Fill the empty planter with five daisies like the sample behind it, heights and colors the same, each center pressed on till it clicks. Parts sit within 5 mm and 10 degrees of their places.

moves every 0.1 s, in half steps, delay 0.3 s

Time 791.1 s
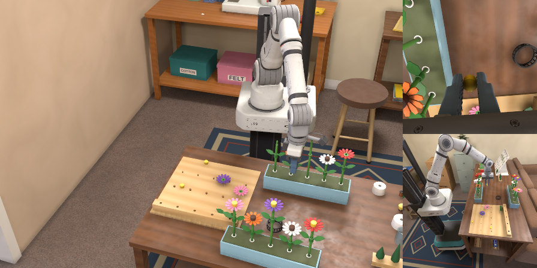C536 R576780580499600500467500406017e568673659

R604448519
R604452519
R597460519
R585468514
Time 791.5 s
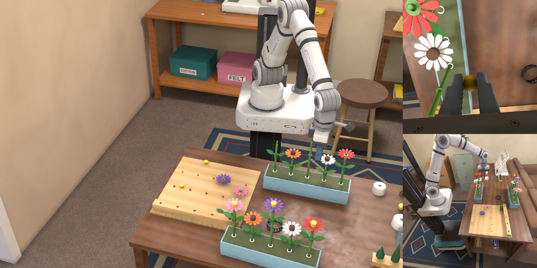C536 R597769584499600500467500406017e576670664

R563484510
R542498507
R522508504
R509510502
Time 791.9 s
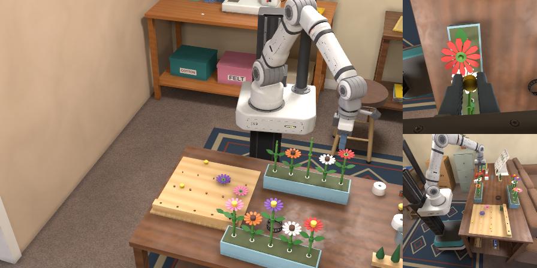C536 R615762587499600500467500406017e582670667

R502508501
hold
R500502500500498500500
hold
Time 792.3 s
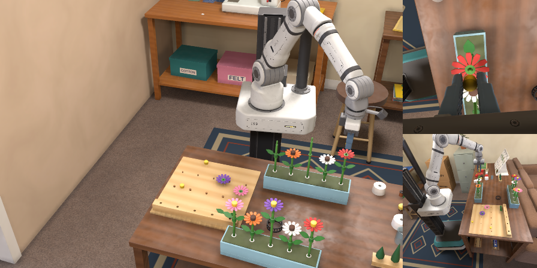C536 R618764587500600500467500406017e584671666

hold
R497514500
R497526500
R497530500
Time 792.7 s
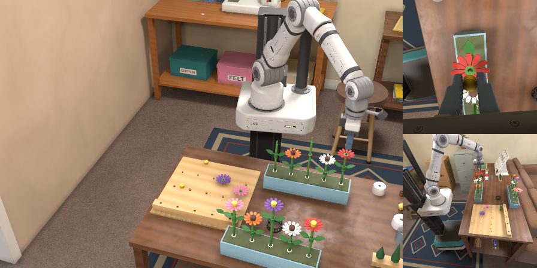C536 R618764587500600500467500405017e584671666

R500526500
R499522502
R500520500
R500518500
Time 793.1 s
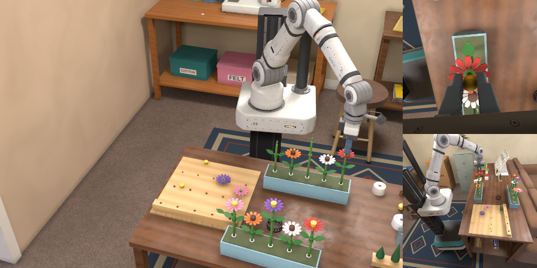C536 R617769587500600500467500405017e584672664

R502518501
R500518503
R499522502
R500522500
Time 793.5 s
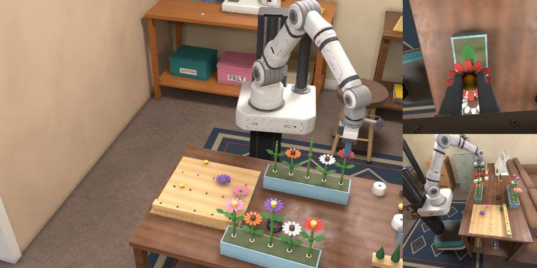C536 R617772587500600500467500405017e585673663

R500522500
hold
hold
R499514502
R499508502
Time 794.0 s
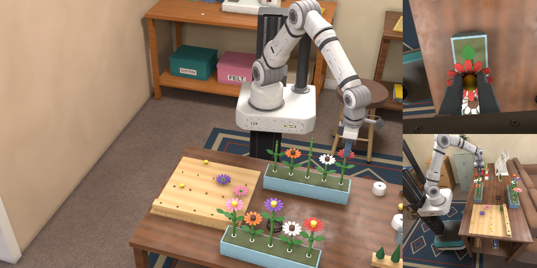C536 R618772587500600499467499405017e585673663

R500504500
R500502500502500501510
R500500500502500501508
hold
hold
